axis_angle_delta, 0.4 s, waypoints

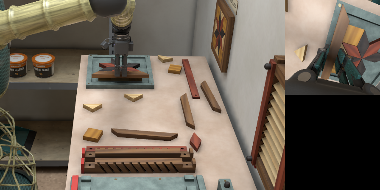R 634 51 73, 0 0 -100, 9 100 0, 27. Base. Camera 407 -1704 1005, 16 85 -51, 99 -16 4

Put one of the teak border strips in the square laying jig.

position: -0.1 0.1 -0.2; rotation: 0.20 0.01 -0.98 0.4; gripper: 2.3
base: 0.0 0.0 0.0
